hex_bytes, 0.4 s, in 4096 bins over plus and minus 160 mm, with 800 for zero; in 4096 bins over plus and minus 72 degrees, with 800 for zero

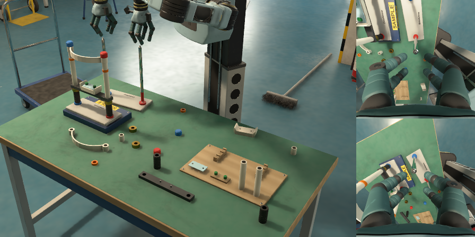R -334 703 1894, 0 100 2, 83 -1 55, 32, tips 19 -24 131, 19 24 131, -19 24 131, -19 -24 131. L -155 704 1800, 0 100 0, 60 0 80, 32, tips 19 24 131, 19 -24 131, -19 -24 131, -19 24 131. Base. Camera 1787, 0 52 85, 100 0 0

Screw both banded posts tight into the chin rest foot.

806802802805807801B5C800800800800800800800800800800800800800800800800800800B4D800800800800800800800800800800800800800800800
